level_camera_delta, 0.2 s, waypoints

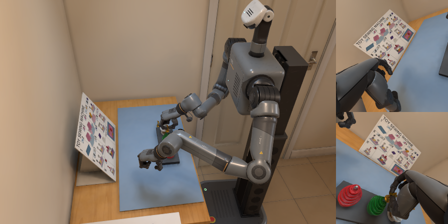R 12 1045 1163, -9 99 6, -99 -9 8, 0, tips 17 35 108, 24 52 109, 6 45 65, -13 42 58. L -65 1031 884, 0 100 0, 93 0 -37, 29, tips 17 -15 108, 27 -77 109, 6 -44 74, -13 -40 67. Base. Camera 1181, 1 63 78, 100 -2 0

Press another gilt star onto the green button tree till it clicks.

R500504500499499500501t504518490i499483488m500500500r500501499 L500500501500500500499t500500500i500501500m500500500r500500499 B499500500
